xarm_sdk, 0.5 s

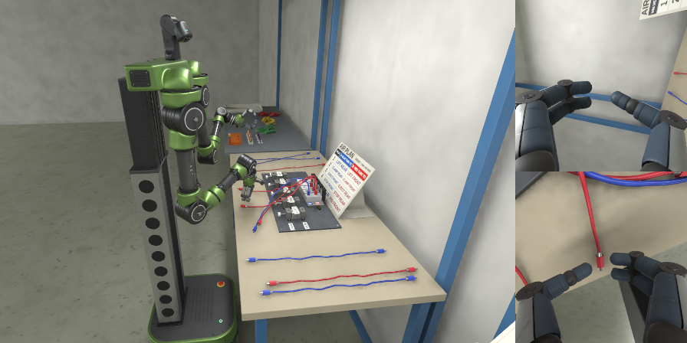R 325 60 59, -8 0 -100, -39 -92 3, 23, tips 0 -20 129, 12 20 131, -12 20 130. L 428 582 362, 96 -17 21, 22 3 -97, 24, tips 0 21 129, 12 -20 130, -12 -20 130. Base. Camera 229 -1274 804, 10 91 -40, 99 -11 0
right.set_servo_cartesian([325.3, 60.2, 58.6, 178.0, 4.3, -23.1])
right.set_gripper_position(153)
right.move_thumb(0.0, -20.2, 129.1)
right.move_index(11.5, 19.5, 130.5)
right.move_middle(-11.5, 19.7, 130.5)
left.set_servo_cartesian([428.1, 582.3, 361.6, -77.6, 3.6, -99.2])
left.set_gripper_position(161)
left.move_thumb(0.0, 21.2, 129.5)
left.move_index(11.5, -20.0, 130.3)
left.move_middle(-11.5, -19.5, 130.4)
base.move(0.0, 0.0, 0.0)

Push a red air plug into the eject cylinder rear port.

right.set_servo_cartesian([327.1, 60.3, 2.1, 177.6, 5.2, -24.2])
right.set_gripper_position(108)
right.move_thumb(0.0, -16.4, 127.8)
right.move_index(11.5, 16.0, 129.7)
right.move_middle(-11.5, 16.2, 129.7)
left.set_servo_cartesian([428.2, 582.2, 361.7, -77.6, 3.6, -99.2])
left.set_gripper_position(160)
left.move_thumb(0.0, 21.2, 129.4)
left.move_index(11.5, -20.4, 130.2)
left.move_middle(-11.5, -19.7, 130.2)
base.move(0.1, 0.0, 0.0)
